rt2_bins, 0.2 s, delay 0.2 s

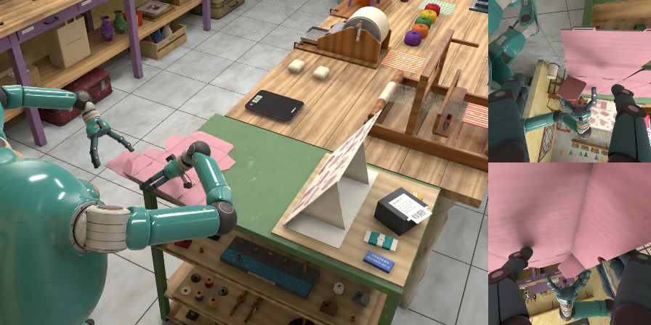R 462 11 883, -24 66 -71, -97 -10 23, 108, tips 0 -66 144, 12 60 147, -12 59 147. L 460 210 906, -17 -75 -63, 98 -14 -10, 126, tips 0 75 145, 12 -74 147, -12 -74 147. Base. Camera -471 -965 2057, 65 42 -63, 56 -83 2

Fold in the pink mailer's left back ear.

0 128 128 128 128 128 128 65 128 128 128 128 128 128 128 128 128 153 122 110 134 150 142 0 128 128 128 128 128 128 128 128 128 128 128 128
